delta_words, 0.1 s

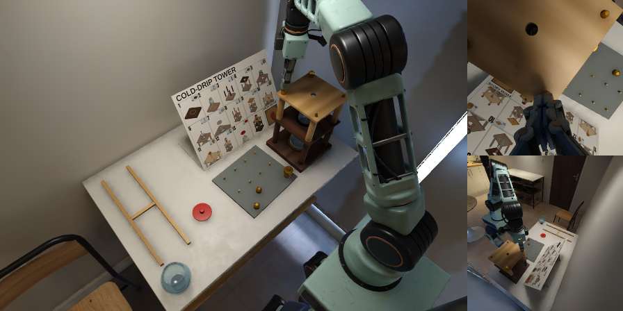R 169 606 747, 0 100 1, 0 1 -100, 0. Base. Camera 914, 1 80 60, 100 -1 0

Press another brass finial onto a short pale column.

R left 2 up 24 near 7 tipaway 0 B500500500
